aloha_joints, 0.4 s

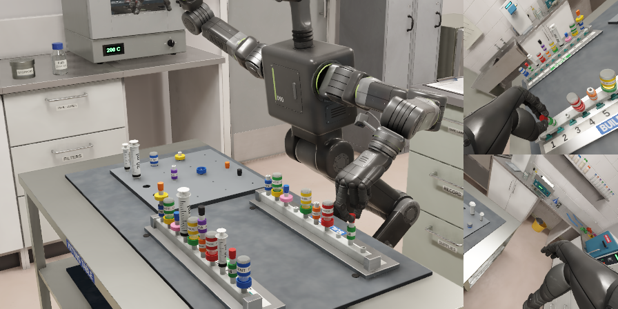R joints 148 65 -77 89 -84 115 -154, 369 -393 1274, 0 0 -100, 100 0 0, 96, tips 15 -12 123, 21 106 124, 4 106 125, -13 107 122, -28 104 102. L joints 126 88 -105 58 104 -68 -34, 427 711 965, 4 1 -100, -100 0 -4, 4, tips 14 -34 124, 24 -52 125, 6 -55 125, -10 -43 56, -22 -42 51. Torso joints 212. Base. Camera 1241 1654 1534, -46 -82 -33, -87 50 -2
[2.205, 1.544, -1.838, 1.006, 1.809, -1.192, -0.588, 0.04, 0.014, -0.034, 0.124, 0.024, -0.052, 0.125, 0.006, -0.055, 0.125, -0.010, -0.043, 0.056, -0.022, -0.042, 0.051, 2.580, 1.131, -1.346, 1.549, -1.469, 2.014, -2.688, 1.00, 0.015, -0.012, 0.123, 0.021, 0.106, 0.124, 0.004, 0.106, 0.125, -0.013, 0.107, 0.122, -0.028, 0.104, 0.102, 0.212, 0.000, 0.000, 0.000]

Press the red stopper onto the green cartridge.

[2.203, 1.545, -1.838, 1.007, 1.811, -1.188, -0.589, 0.09, 0.014, -0.033, 0.124, 0.025, -0.055, 0.125, 0.006, -0.057, 0.125, -0.010, -0.043, 0.056, -0.022, -0.042, 0.051, 2.579, 1.132, -1.346, 1.550, -1.469, 2.013, -2.688, 1.00, 0.015, -0.012, 0.123, 0.021, 0.106, 0.124, 0.004, 0.106, 0.125, -0.013, 0.107, 0.122, -0.028, 0.104, 0.102, 0.212, 0.000, 0.000, 0.000]
